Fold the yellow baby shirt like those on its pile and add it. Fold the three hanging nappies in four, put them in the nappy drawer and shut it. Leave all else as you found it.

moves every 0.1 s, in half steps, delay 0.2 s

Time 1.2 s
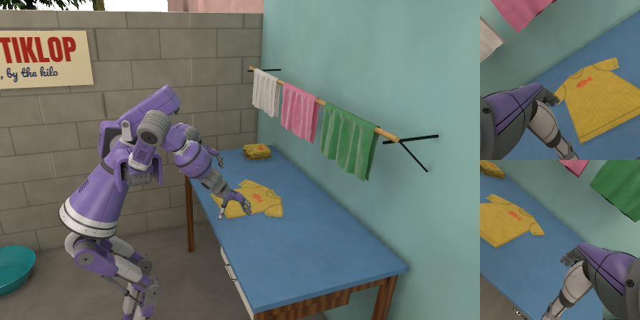C525 R498705561500600500589500545096t515488623i521606624m504606625r487607622e431602531 L468709675500600500411500455096t515512623i521394624m504394625r488393622e398678721

hold
B500499502
B502495507
B504490513
B505486520
B507482526
B509477532
B510473537
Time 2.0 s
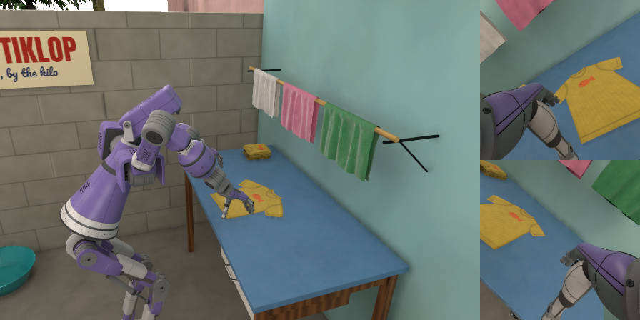C525 R502705564500600500587500548096t515488623i521606624m504606625r487607622e436602530 L468709677500600500413500451096t515512623i521394624m504394625r488393622e397678719

B511471541
B513468546
B514466549
B515464551
B515464552
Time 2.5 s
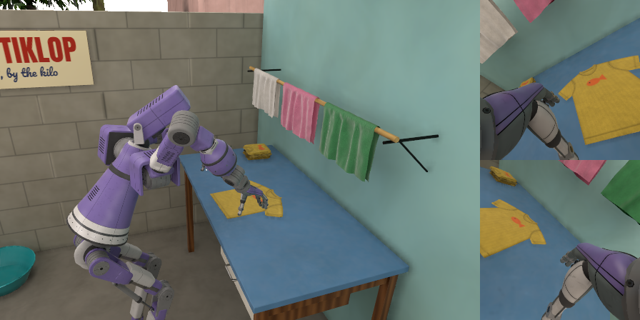C525 R520705575500600500578500562096t515488623i521606624m504606625r487607622e464602533 L469708681500600500422500438096t515512623i521394624m504394625r488393622e391678711

B515464552
B515464552
B515465551
B514466549
B513468546
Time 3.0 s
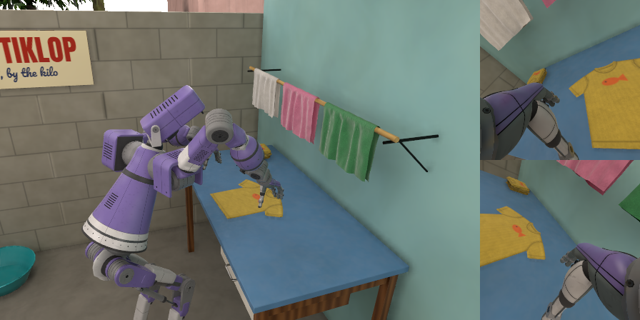C525 R538705592500600500566500575096t515488623i521606624m504606625r487607622e487602539 L468708687500600500434500425096t515512623i521394624m504394625r488393622e387678703

B512470542
B511473539
B509476534
B507480528
B506485521
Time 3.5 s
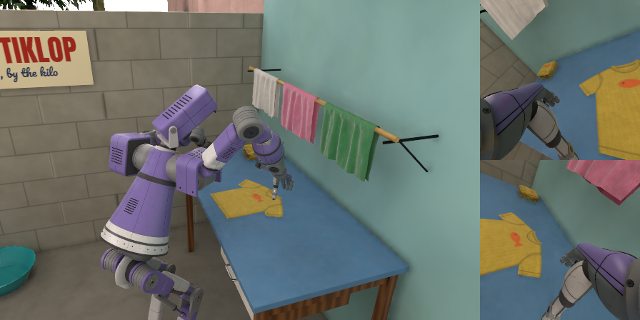C525 R552705610500600500553500585096t515488623i521606624m504606625r487607622e511602549 L467708692500600500448500415096t515512623i521394624m504394625r488393622e384678695

B504489516
B502494509
hold
hold
hold
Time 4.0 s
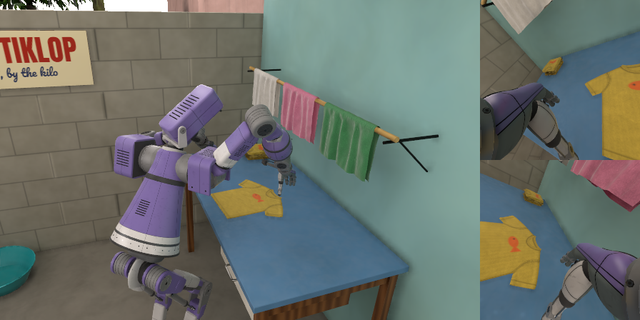C525 R558705619500600500546500589096t515488623i521606624m504606625r487607622e521602555 L467709694500600500454500411096t515512623i521394624m504394625r488393622e383678690

hold
hold
hold
R507498499503502498500
R519494498506506495500
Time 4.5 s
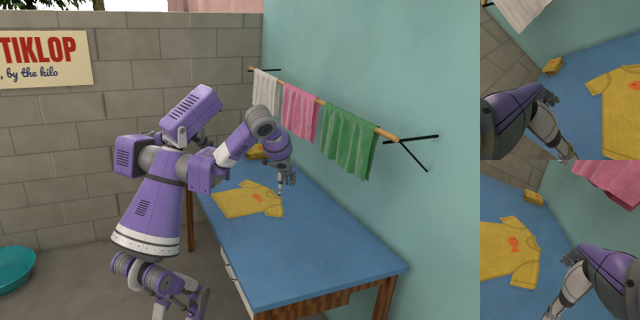C525 R557705619500600500546500589096t515488623i521606624m504606625r487607622e521602555 L467709694500600500454500411096t515512623i521394624m504394625r488393622e383678690

R535490493511510491500
R546488487513512487500
R552492482513516485500e519544433
R556500477513520487500e525560425
R553512474508520491500e528574425
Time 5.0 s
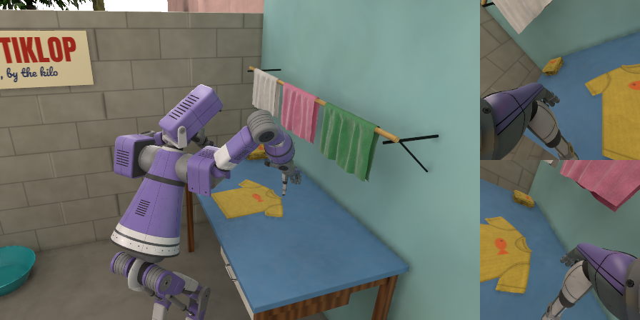C525 R566703617508599509553489584096t515488623i521606624m504606625r487607622e524609543 L467708694500600500454500411096t515512623i521394624m504394625r488393622e383678690

R544526476504518495500e532588430
R525542486497514502500e535598440
R506554501493506508500e541608461
R485558519489492511500e540608477
R467556538487478513500e543608500
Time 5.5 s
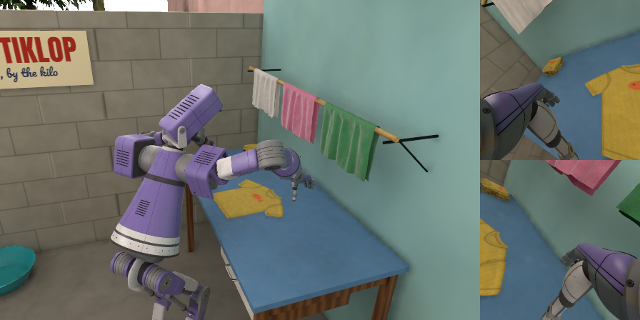C525 R577710612513599511565484574096t515488623i521606624m504606625r487607622e532633526 L467708694500600500454500411096t515512623i521394624m504394625r488393622e383678690

R453544557489466511500e541596517
R443532570491458507500e539586531
R439520572492456506500e536570543
R441510568495456504500e532558548
R448502558497458502500e523544543
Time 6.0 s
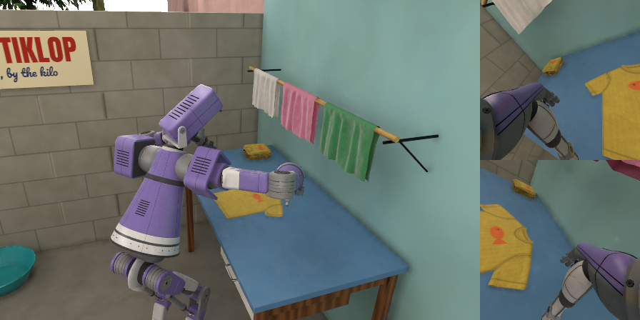C525 R565722625501600503543497590096t515488623i521606624m504606625r487607622e543658531 L467708694500600500454500411096t515512623i521394624m504394625r488393622e383678690

R459496545499466498500
R470496530499478498500
R487496515500488500500
hold
hold
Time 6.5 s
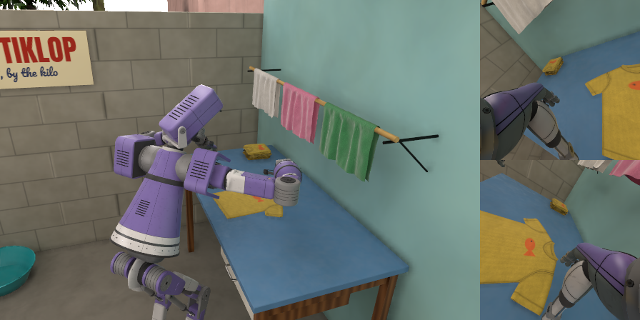C525 R554722638500600500515500599096t515488623i521606624m504606625r487607622e548665540 L466708694500600500454500411096t515512623i521394624m504394625r488393622e384678690

Rt500501501i500499501m500498500r500498500 L500500497500502500500t500499500i500501500m500502500r500502500
R500502500t500507501i500493501m500493500r500493500 L502502496500504500500t500493501i500507501m500507500r500507500
Rt500511501i500488501m500488500r500488500 L504502492500508500500t500489501i500512501m500512500r500512500
R500502500t500515501i500486501m500488500r500488500 L506502488500512500500t500485501i500514501m500512500r500512500
R500502500t500513500i500488500m500488500r500488500 L509504485500516500500t500487500i500512500m500512500r500512500
